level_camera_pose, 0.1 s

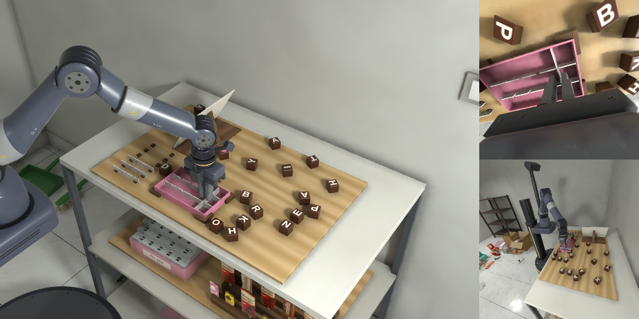R -96 1037 1112, 0 100 1, 80 0 -60, 12. Base. Camera 1085, 0 63 77, 100 0 0
R476759528500600501580500440012 B500500500

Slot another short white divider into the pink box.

R473754531500600501586500449030
